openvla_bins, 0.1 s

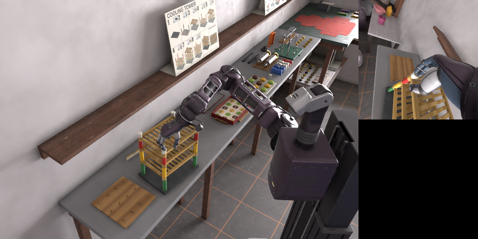R -39 105 1210, -6 80 60, -97 10 -23, 29, tips 12 18 105, 20 60 104, 5 59 104, -8 34 55, -18 33 50. Base. Camera 1090, 1 -79 -61

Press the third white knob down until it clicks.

128 123 124 128 128 128 102 128 128 128 128 129 130 128 129 129 128 128 128 128 128 128 128 128 128
